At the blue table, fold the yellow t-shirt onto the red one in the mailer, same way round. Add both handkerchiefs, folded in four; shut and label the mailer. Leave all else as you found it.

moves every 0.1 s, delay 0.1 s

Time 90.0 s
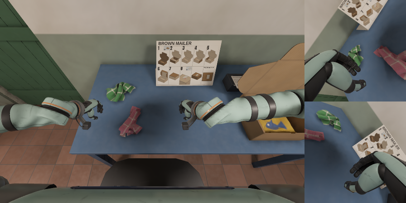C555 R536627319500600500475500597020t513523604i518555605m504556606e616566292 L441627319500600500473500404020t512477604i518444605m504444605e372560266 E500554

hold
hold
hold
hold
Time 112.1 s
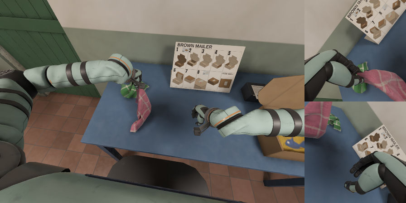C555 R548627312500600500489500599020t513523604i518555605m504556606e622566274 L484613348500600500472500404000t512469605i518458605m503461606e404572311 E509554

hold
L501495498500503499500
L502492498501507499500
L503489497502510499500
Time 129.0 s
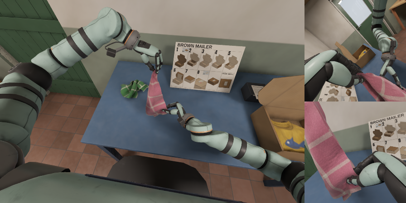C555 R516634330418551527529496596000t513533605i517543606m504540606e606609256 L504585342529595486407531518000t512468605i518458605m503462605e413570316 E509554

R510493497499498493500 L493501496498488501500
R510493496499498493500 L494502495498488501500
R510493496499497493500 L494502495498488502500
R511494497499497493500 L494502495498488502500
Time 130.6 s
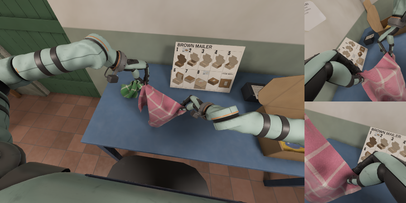C555 R533623325446583513512493599000t513534605i517543606m504540606e622578268 L494594336525597495418518445000t513467605i518457606m503463605e393563305 E509554

R506487497499497491500 L496508494498488502500
R506487497499497491500 L496508494498488502500
R505487497498497492500 L496508495498488502500
R506487497499498492500 L496508495498488502500
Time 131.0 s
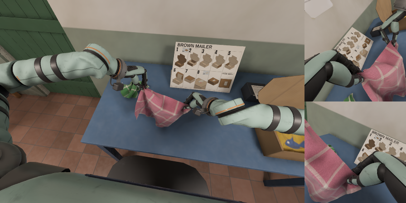C555 R536618324457590509507493600000t513534605i517543606m504540606e623570271 L492598334523597496430514430000t513467605i518457606m503463605e393565304 E509554

R506486497499498491500 L496509494498488502500
R505486497499497491500 L496509494498488502500
R506487497499497491500 L495508494498488502500
R506488497499497492500 L495508494498488502500
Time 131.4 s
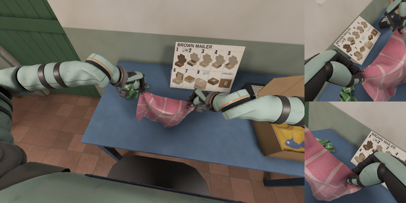C555 R540613323469595506502494600000t513534605i517543606m504540606e623563274 L490603332520598497444509418000t513467605i518457606m503463605e393567304 E509554

R505488496498497492500e498481506 L496507495498489502500
R505489496498498493500 L497507496498490502500
R504491498499499494500 L497505496499492502500
R502493499500499496500 L498503496499495501500
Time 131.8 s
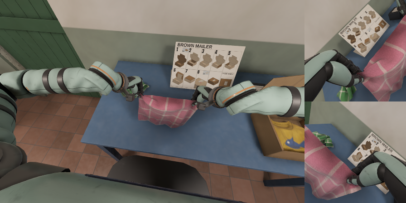C555 R542608322480598503498497600000t513534605i517543606m504540606e623555276 L488607331518598497458505410000t513467605i518457606m503463605e395569305 E509554

R501496498500499498500
L500499499500499501500
hold
L500499499500500500500
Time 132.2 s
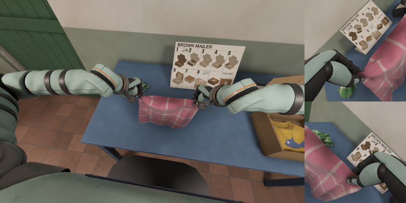C555 R543607322483598503497497600000t513534605i517543606m504540606e622553276 L488607330517598498461504408000t513467605i518457606m503463605e396570306 E509554

hold
hold
hold
hold
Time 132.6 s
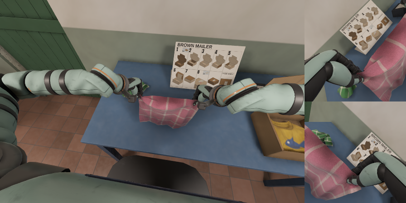C555 R543607322483598503497497600000t513534605i517543606m504540606e622553276 L488607330517598497461504408000t513467605i518457606m503463605e396570306 E509554

hold
R500501498 L499501498
R501503497 L498503497
R502505496 L497506496
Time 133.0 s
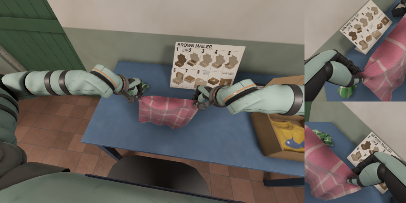C555 R543608322483598503497497600000t513534605i517543606m504540606e622553276 L487608330517598497461504408000t513467605i518457606m503463605e396570306 E509554

R502507495 L497507495
R502508495 L497507495
R502507495 L497507496
R502505496 L497505497
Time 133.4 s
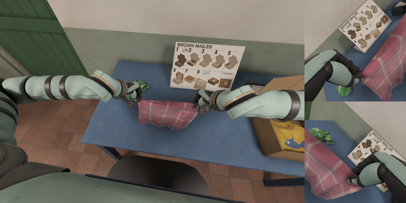C555 R544612320483598503497497600000t513534605i517543606m504540606e623556275 L486612328517598497461504408000t513467605i518457606m503463605e394572304 E509554

R501503497 L498503497
R500501498 L499501498
hold
hold
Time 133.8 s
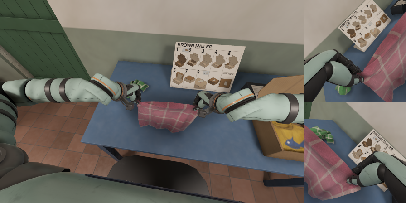C555 R544613319483598503497497600000t513534605i517543606m504540606e623557274 L485613328517598497461504408000t513467605i518457606m503463605e394573303 E509554

hold
hold
hold
R500500497 L500502497
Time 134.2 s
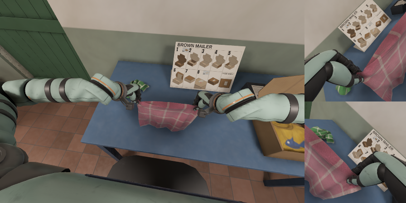C555 R544613319483598503497497600000t513534605i517543606m504540606e623557274 L485613328517598497461504408000t513467605i518457606m503463605e394573302 E509554

R499501495 L500507495
R499502493 L500511493
R499504493 L500514492
R499506496 L500514495
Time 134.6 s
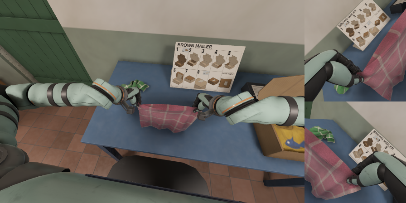C555 R544615317483598503497497600000t513534605i517543606m504540606e624558274 L485618326517598497461504408000t513467605i518457606m503463605e394576301 E509554

R499508500 L500514499
R500509505 L501513503
R501510509 L501513507
R502511511 L501512509
